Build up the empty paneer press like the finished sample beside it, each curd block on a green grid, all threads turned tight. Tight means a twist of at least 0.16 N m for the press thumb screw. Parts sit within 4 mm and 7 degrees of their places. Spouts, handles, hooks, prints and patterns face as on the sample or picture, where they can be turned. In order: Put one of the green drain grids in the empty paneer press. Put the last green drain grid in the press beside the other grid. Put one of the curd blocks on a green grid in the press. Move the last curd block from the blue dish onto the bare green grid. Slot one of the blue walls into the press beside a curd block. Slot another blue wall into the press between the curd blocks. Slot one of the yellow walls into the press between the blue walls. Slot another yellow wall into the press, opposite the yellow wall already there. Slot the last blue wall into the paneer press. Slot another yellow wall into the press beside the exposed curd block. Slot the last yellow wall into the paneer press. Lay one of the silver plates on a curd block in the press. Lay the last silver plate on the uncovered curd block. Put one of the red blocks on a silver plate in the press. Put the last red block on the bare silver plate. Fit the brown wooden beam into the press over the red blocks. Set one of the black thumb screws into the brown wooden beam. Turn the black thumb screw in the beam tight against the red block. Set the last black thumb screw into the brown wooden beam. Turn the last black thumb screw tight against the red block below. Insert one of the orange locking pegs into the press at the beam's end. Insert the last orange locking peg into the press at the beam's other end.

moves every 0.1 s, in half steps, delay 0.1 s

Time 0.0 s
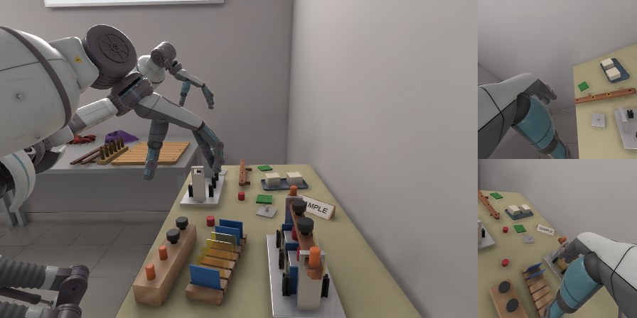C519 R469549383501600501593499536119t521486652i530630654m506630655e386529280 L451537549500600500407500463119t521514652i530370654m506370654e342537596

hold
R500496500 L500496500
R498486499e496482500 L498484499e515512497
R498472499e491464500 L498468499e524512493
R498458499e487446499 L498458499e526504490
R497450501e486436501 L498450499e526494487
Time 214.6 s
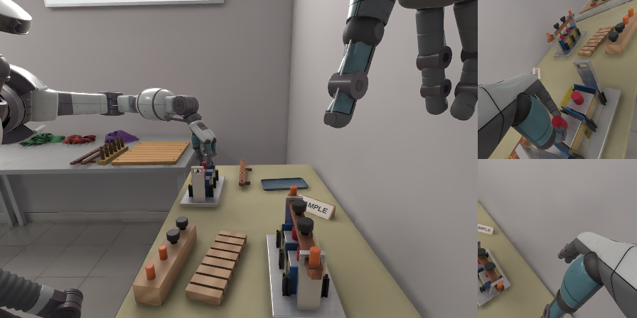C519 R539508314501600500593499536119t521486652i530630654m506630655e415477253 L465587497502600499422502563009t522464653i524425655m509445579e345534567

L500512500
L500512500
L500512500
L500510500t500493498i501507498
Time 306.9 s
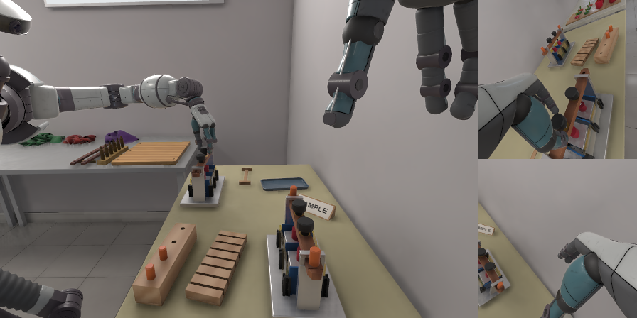C519 R539508314501600500593499536119t521486652i530630654m506630655e415477253 L465571498499600501428499569025t522473653i522410655m509446591e349525567

L499498497499422497500m500500501e485504503
L499500497499418497500e501538498
L500502500501414498500e524566490
L500502500501408498500e547582481
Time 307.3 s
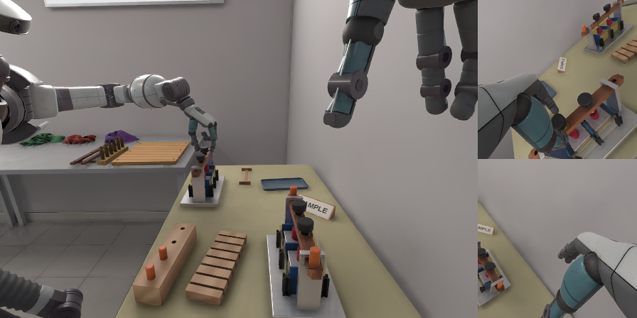C519 R539508314501600500593499536119t521486652i530630654m506630655e415477253 L465571498500600499401500513024t522473653i522411655m509446593e346530568

L500500500503398499500e575572473
L500500500502388501500t500496500i501505500
L501498498503384499500t500493500i501509500
L501498498504402500500t499490500i501511500e607514456
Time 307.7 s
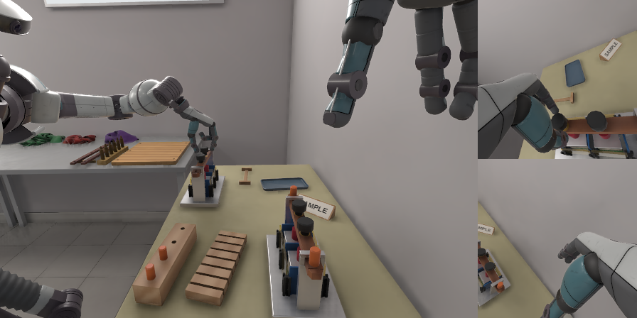C519 R539508314501600500593499536119t521486652i530630654m506630655e415477254 L465571498500600498411499454023t522472653i522412655m509446593e357539564

L499498497504444500500i501507500
L500498500t501498499i501504499
Lt503494498i501509497m500500498
Lt503488497i501513496m500501496
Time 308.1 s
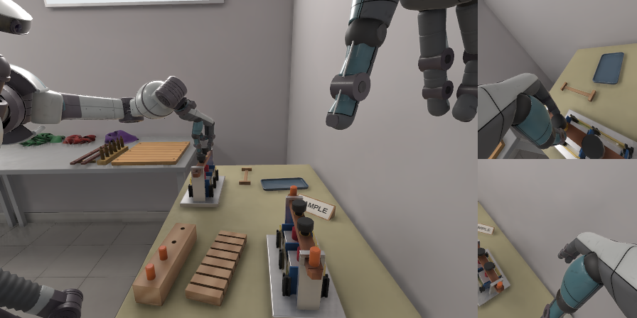C519 R539508314501600500593499536119t521486652i530630654m506630655e415477254 L465571498501600499440500420016t520468654i523418656m509446593e371541558

L500498500502500501500t503486496i501513496
Lt503485497i502513497m500500496
L501500498500520500500m500500496
L500500500499562502500m500500496
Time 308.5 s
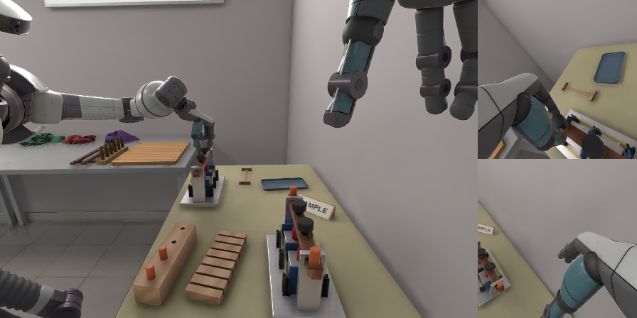C519 R539508314501600500593499536119t521486652i530630654m506630655e415477253 L465571498501600500439501420015t521468653i523419655m509446588e370541559

L499500502500598500500m500500496e400482540
L498500503500612500500
L499498502498610499500i502514496m500500496e404470533
L502498501497602498500
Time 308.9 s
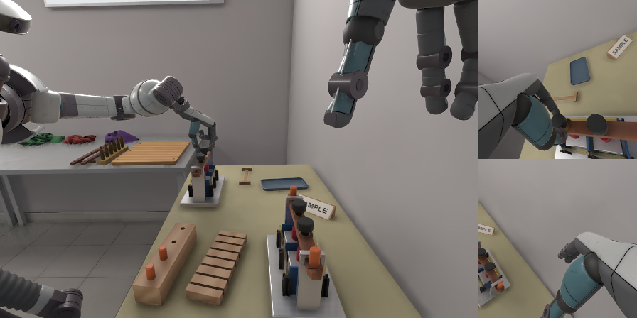C519 R539507314501600500593499537119t521486652i530630654m506630655e415477253 L465571498499600502404500473015t522467653i523419655m509446583e352537565

L503498502497594498500m500499497
L502500501497590498500
L500498500496588500500e495498502
L500498500496586500500t500486497m500499499
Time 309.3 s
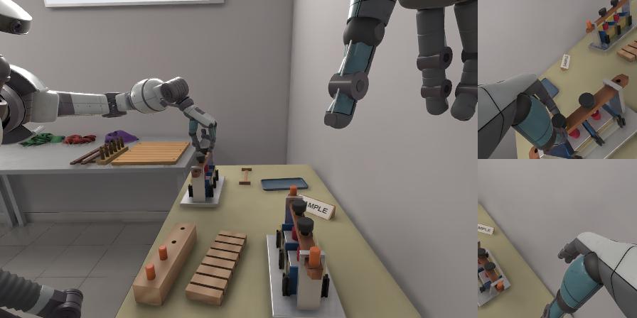C519 R539508314501600500593499536119t521486652i530630654m506630655e415477253 L465571497500600501407500537015t523467653i523419655m509445580e346536567

L502498501497588501500
L501500498499590502500e549510486
L502500497499594502500e565502481
L501498498499602502500
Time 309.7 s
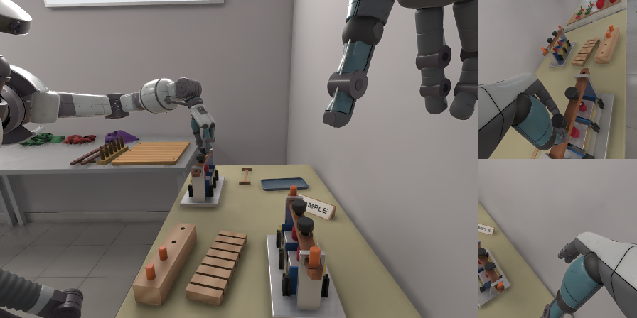C519 R539508314501600500593499536119t521486652i530630654m506630655e415477254 L465571498500600501438500579016t522467653i523419655m509444579e351537566

L501500498499608502500
L499498497499614502500e609508456
L499498497501616503500t500492498i501508498
L499498497502618501500t500499500i500501500e609486448
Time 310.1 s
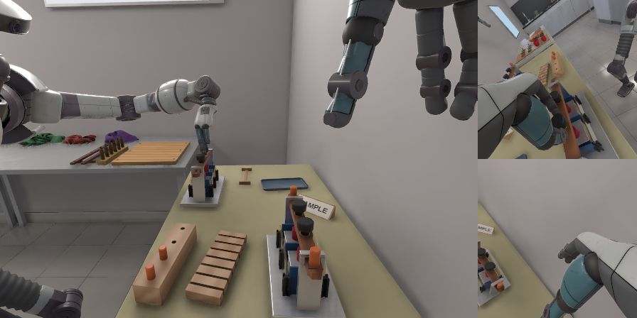C519 R539508314501600500593499536119t521486652i530630654m506630655e415477254 L465571497501600499516500599016t522467653i523419655m509444579e374539557

L499498497503602502500t500501500i500499500e589476456
L501496498503560504500
L500498500503504504500t500501500i500499500
L499500502502442501500e456498526
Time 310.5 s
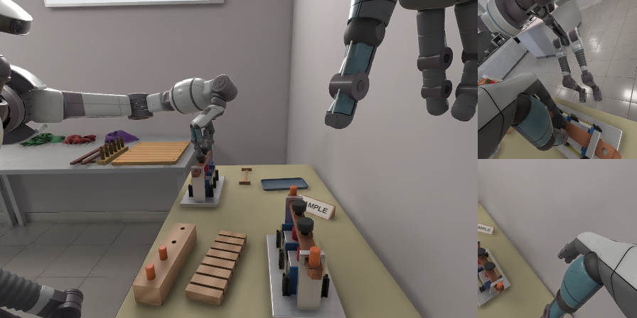C519 R539508313501600500593499536119t521486652i530630654m506630655e415477254 L465571497501600499566500575019t522469654i523417655m509444579e385536552

L498500503500402500500t500504500i500496500
L499498506498386499500t499506499i499494499m500501506
L498500503498384499500t499503499m500502509e389496551
L499498502498386499500m500502509
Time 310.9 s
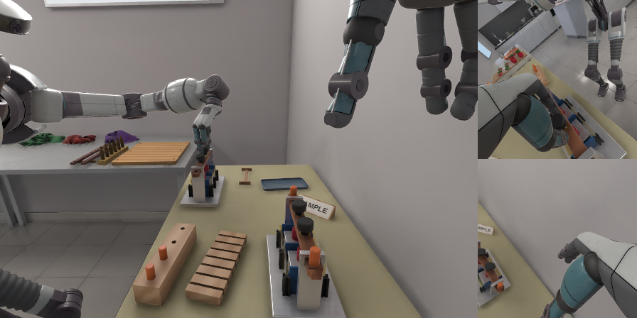C519 R539508314501600500593499537119t521486652i530630654m506630655e415477253 L465571497500600501517499598024t522473654i523413655m509445580e372537558

L500498500497390496500t500499500m500500507
L500498500497398496500m500499505e407482531
L500498500497406496500i500501500m500500503
L499498502497412496500t500499500m500500502
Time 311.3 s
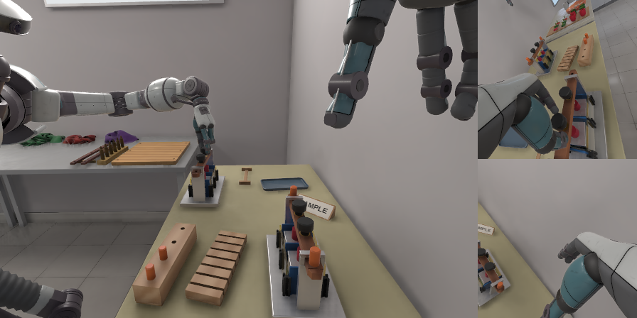C519 R539508314501600500593499536119t521486652i530630654m506630655e415477253 L465571498499600501439499579025t521474653i522410654m509446591e350532566

L498500499499414497500
L498500499499416497500e477508503
L501500498499414497500e498542495
L500500500501410498500e521566487
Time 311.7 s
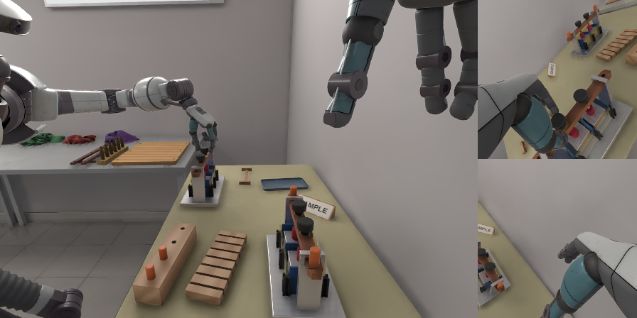C519 R539508314501600500593499536119t521486652i530630654m506630655e415477253 L465571498499600500405499531024t521473653i522411654m509446593e346534567

L500500500501406498500
L500500500501400498500
L500498500503394499500t500499500
L499500497503390499500t500495500i500504500
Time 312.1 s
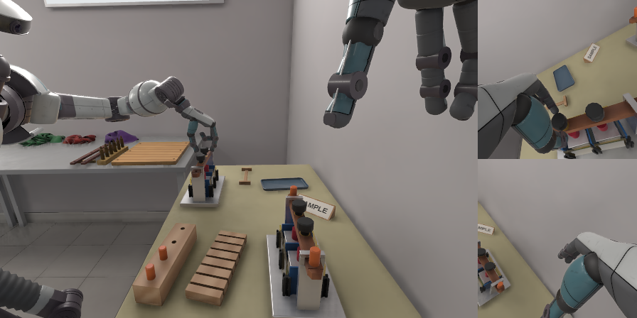C519 R539508314501600500593499536119t521486652i530630654m506630655e415477254 L465571498500600498406500466024t521473653i522411654m509446593e356542563

L501498498504396500500t500492500i501507500e613518453
L501500498503432502500t500490500i501510500
L501498498503472502500t500501500i501511500
Lt501499499i500501499
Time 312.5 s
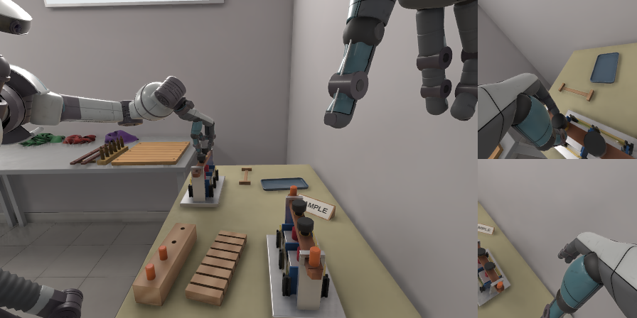C519 R539508313501600500593499536119t521486652i530630654m506630655e415477254 L465571498501600499440500420015t520467653i523417655m509446593e371545557

Lt502492498i500504498m500500497
Lt502484497i501506498m500501496
L502500501502528501500t502487497i501509498
L502500501502570501500t502487497i502511497m500500496
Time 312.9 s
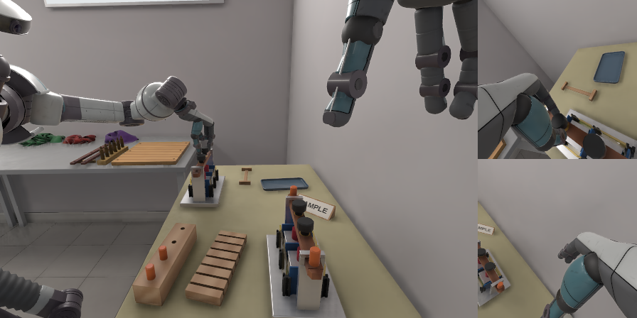C519 R539508314501600500593499536119t521486652i530630654m506630655e415477253 L465571498501600500439500421014t521466653i523417655m509447590e370545558

L501500503500600500500i502513497m500500496e399480542
L500500504498608499500m500500496
L501500503497606498500m500500496e406470533
L502500501497600498500
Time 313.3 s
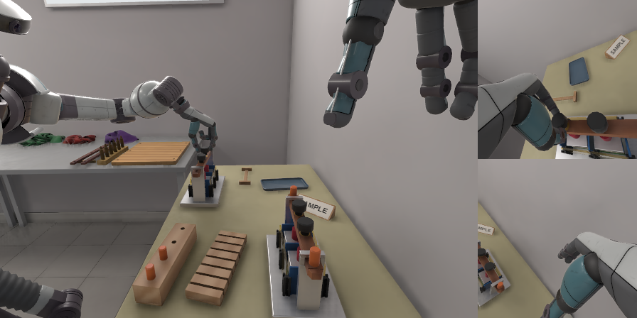C519 R539507314501600500593499537119t521486652i530630654m506630655e415477253 L465571498499600501403500475014t522466653i523417655m509447585e352541565

L503500499497594498500i502512497m500500496
L503500499498590499500e476492507
L502500501497588501500
L502500501497588501500m500498498
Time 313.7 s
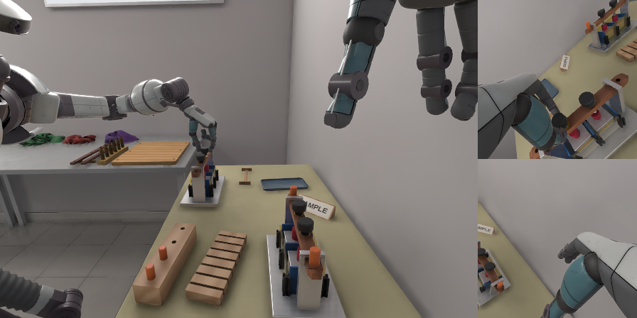C519 R539508314501600500593499536119t521486652i530630654m506630655e415477253 L465571498500600502407500538014t522466653i523418654m509447581e347538566

L503500499497590501500
L502500497497592501500e551504487
L502500497499596502500
L499500497499604502500
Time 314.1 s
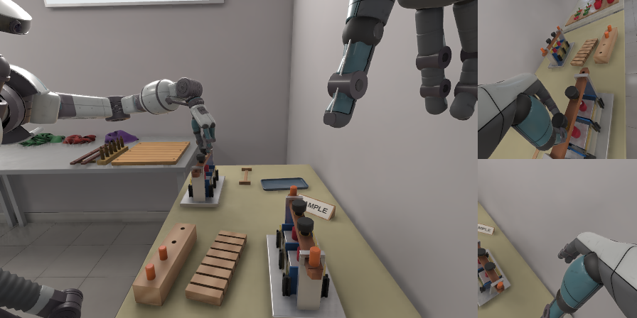C519 R539508314501600500593499536119t521486652i530630654m506630655e415477254 L466571498501600501440500580015t522466653i523418654m509445579e352540565

L500500496501610503500e602510461
L500500496501614503500t500490498i502510498
L500498496503614504500t500496499i501504499e611494449
L497500496503612504500t500500499i500499500e599472454
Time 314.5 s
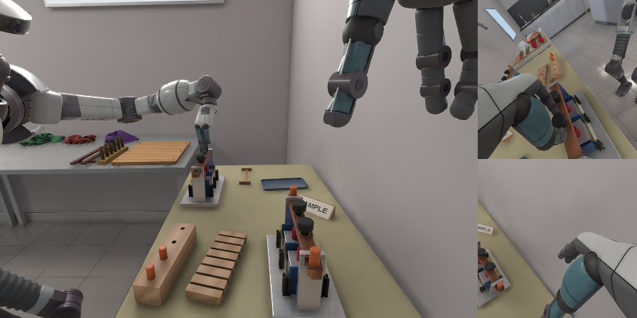C519 R539508314501600500593499536119t521486652i530630654m506630655e415477254 L465571497502600499519500598015t522467653i523418654m509445579e375542556

L497498498503578504500t500501500e567462471
L497498501i500499500
L497500505502470501500t500501500i500499500
L498500503500418500500t500502500i499498500e431502537
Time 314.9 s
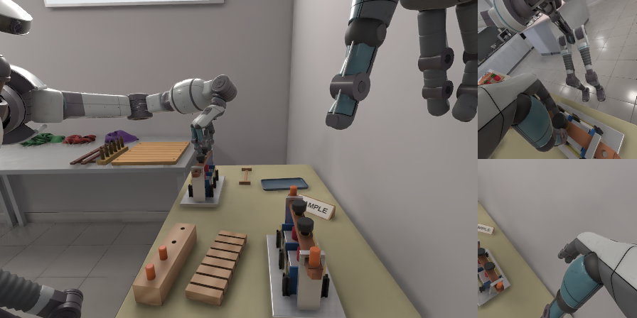C519 R539508313501600500593499536119t521486652i530630654m506630655e415477253 L465571497500600500558500581018t522469653i523416655m509445579e382537553

L497500505500388500500t500503500i499497500
L498500503498382499500t500503500m500500501
L499498502498384499500i500498500m500501506
L500498500497388496500m500500507
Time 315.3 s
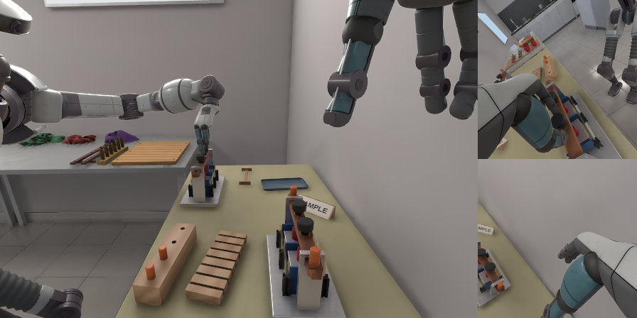C519 R539507314501600500593499537119t521486652i530630654m506630655e415477253 L465571498499600501488499599022t522471653i522413655m509445580e362537562

L500498500497396496500t500501500i500499500m500500507
L500500500497404496500m500500507
L500498500497410496500i500499500m500501506
L498498499499414497500m500500503
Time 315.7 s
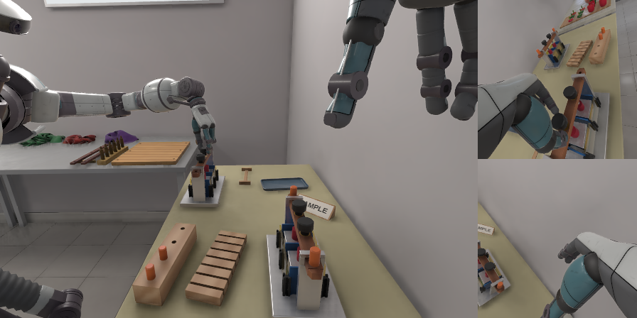C519 R539508314501600500593499536119t521486652i530630654m506630655e415477253 L465571498499600501427499568023t522472653i522412655m509445589e348535567

L498500499499416497500m500500502e477510503
L498500499499414497500e499546493
L500500500501408498500e524582481
L500500500501400498500e552596467
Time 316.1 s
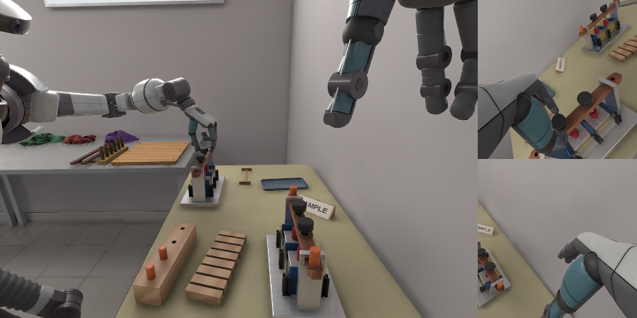C519 R539508314501600500593499536119t521486652i530630654m506630655e415477253 L465571498500600500401500515024t522472653i522411655m509446592e348542566

L500500500501392498500t500497500i500504500
L500500500503388499500t500493500i501507500
L500498500504418500500t500490500i501510500
L499500497504462500500t500502500i501511500
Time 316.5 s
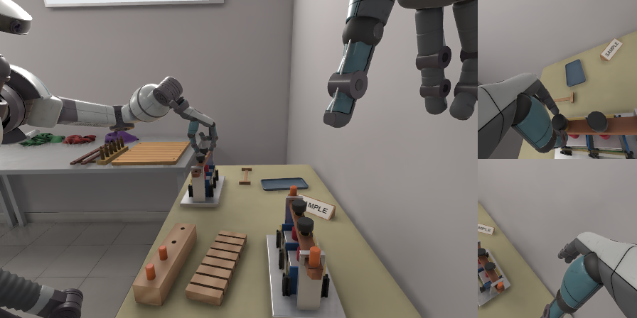C519 R539508314501600500593499536119t521486652i530630654m506630655e415477254 L465571498501600499416500446017t521468653i523416655m509446592e363553559

Lt501500499i500502499
Lt502493498i501505498m500500497
L500500500t502485497i501507497m500501496
L501498498500516500500
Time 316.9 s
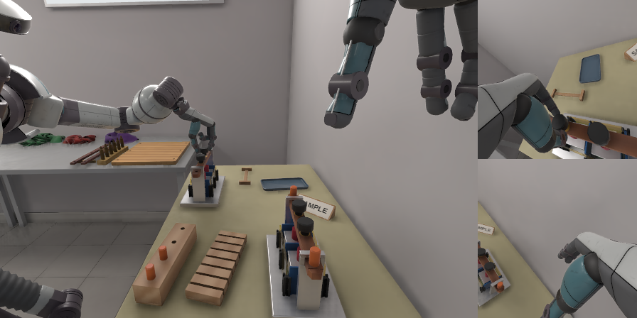C519 R539508314501600500593499536119t521486652i530630654m506630655e415477254 L465571498501600500421501439016t521469653i523419654m509446591e364553558

L503500499500556500500t501487498i501510498m500500496
L501500503500592500500m500500496
L502500505500604500500m500500496e417470534
L503500504498602499500i502511497m500500496
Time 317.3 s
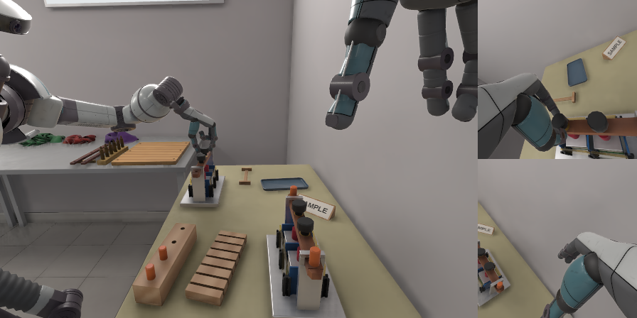C519 R539508313501600500593499536119t521486652i530630654m506630655e415477253 L465571498500600501403500478014t522467653i523418655m509446585e353550563

L503500502498598499500e453456522
L503502499496592500500m500500496e471448518
L502500501496588500500
L502500501497588501500
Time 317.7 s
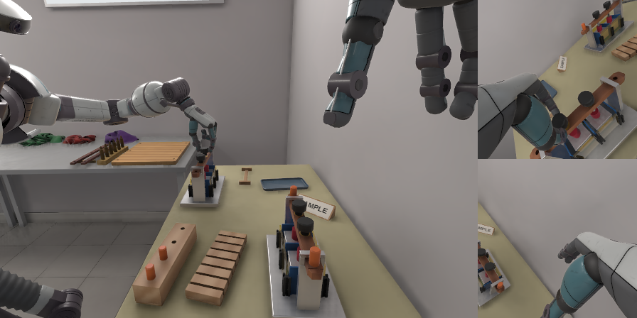C519 R539508314501600500593499536119t521486652i530630654m506630655e415477253 L465571498500600501409500542014t522467653i523418654m509446581e347542566

L503500499497590501500m500498498
L503500499499594502500e561512481
L501500498499600502500
L500500496499608502500
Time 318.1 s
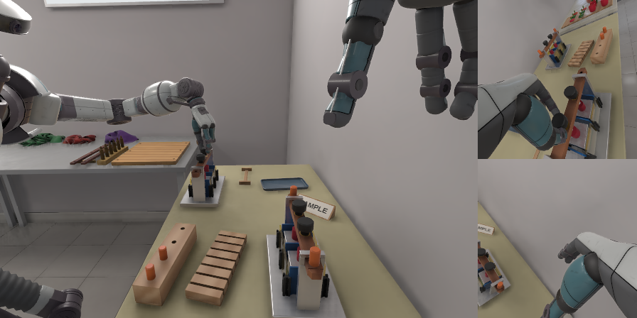C519 R539508314501600500593499536119t521486652i530630654m506630655e415477254 L466571498501600501451500587015t522467653i523418654m509444579e358544563

L498500495499612502500t500489497e604510457
L500500496501616503500t500495499i501505499
L500500496503616504500t500501500i500500501e606472454
L499500497503588504500i500499500e578460468
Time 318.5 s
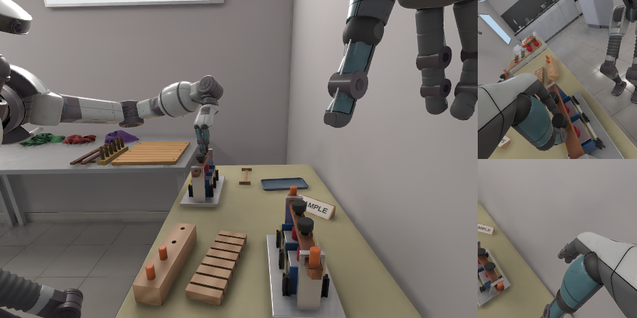C519 R539508314501600500593499536119t521486652i530630654m506630655e415477254 L465571497502600499526500597016t522467653i523418655m509444578e378545554

L497498501501544503500
L495500504501484503500t499500500i500499499
L496500503502428501500t500501500i500499500e438500534
L498500503502392501500t500504500i499496500
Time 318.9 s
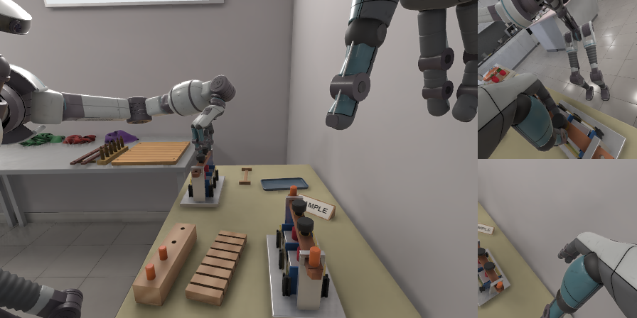C519 R539508313501600500593499536119t521486652i530630654m506630655e415477253 L465571497500600500542500591019t522469653i523416654m509444578e377541555

L498500503498382499500
L499500502497384498500
L501498503497390496500m500501506
L500498500499396497500m500502509
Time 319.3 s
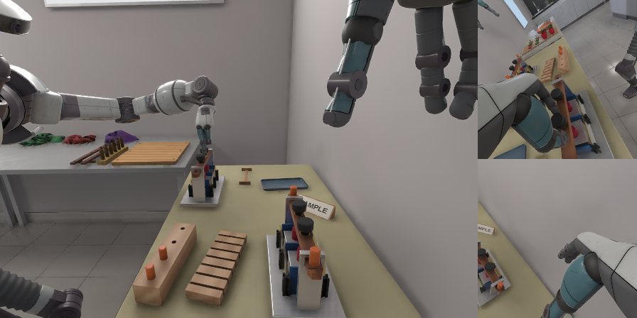C519 R539507314501600500593499537119t521486652i530630654m506630655e415477253 L465571497499600501466499594024t522472653i522412655m509444579e357541563

L499498502499404497500i500499500m499501510
L498500499497410496500m499500507
L499500502497412496500t499500500m500500505
L500500500499412497500e485526498
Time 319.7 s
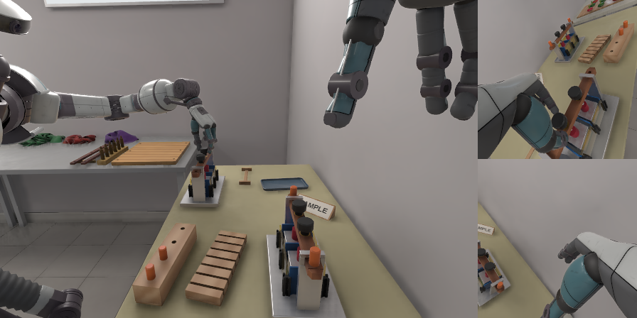C519 R539508314501600500593499536119t521486652i530630654m506630655e415477253 L465571498499600500416499554024t522473653i522411655m508446590e347539566

L500498500501412498500m500500502e510564485
L499502497501404498500e538596469
L500502500501394498500t500499500e563582462
L500500500501386498500t500495500i500504500
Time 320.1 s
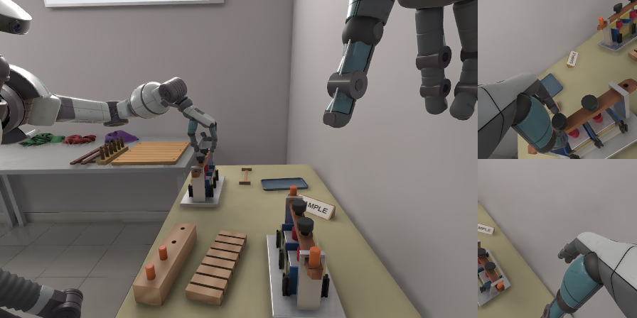C519 R539508314501600500593499536119t521486652i530630654m506630655e415477253 L465571498500600499400499493024t521473653i522411655m509446592e352553562

L500498500503386499500t500492500i501508500
L499496497504418500500t500490500i501510500
L499498497504462500500t500502500i501511500
Lt502498499i500502499
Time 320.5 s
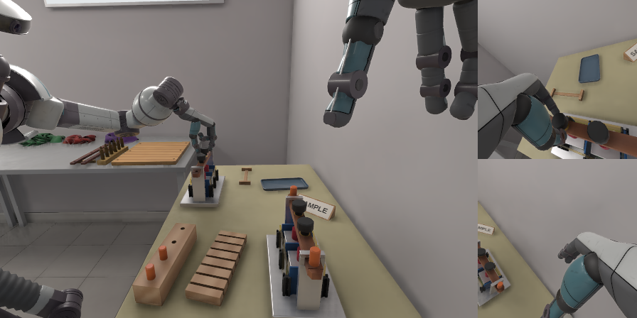C519 R539508314501600500593499536119t521486652i530630654m506630655e415477254 L465571498501600498423500436015t520467653i523417655m508446592e365558556

L499500502t503492498i501505498m500500497
Lt503484496i501507497m500501496
Lt502486497m500500496
Lt501486497i501511497m500500496
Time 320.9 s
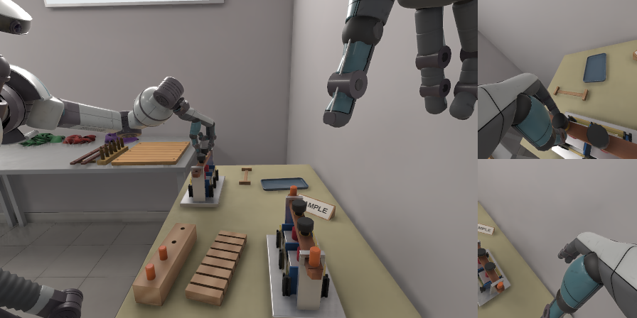C519 R539507314501600500593499536119t521486652i530630654m506630655e415477254 L465571498501600500425501433014t521466653i523418655m509446589e367558555

Lt502487497m500500496
L502500501500530500500i502512497m500500496
L503500502500574500500m500500496
L503500504500602500500e409474541
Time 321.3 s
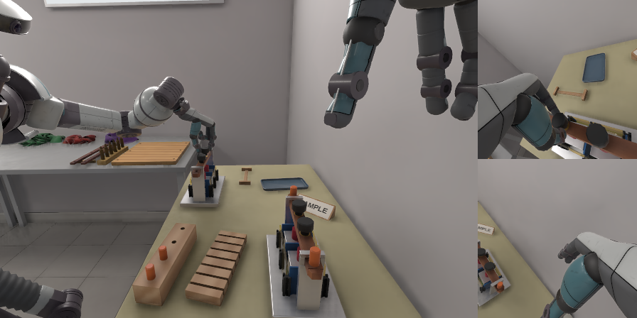C519 R539508314501600500593499536119t521486652i530630654m506630655e415477253 L465571498500600500421500438014t521466653i523418654m509446585e365557556

L503500504498608499500m500500496e415464537
L505500503498604499500e433464529
L504500500497596498500e455454523
L504500500497592498500t500488497m500498498e476448519
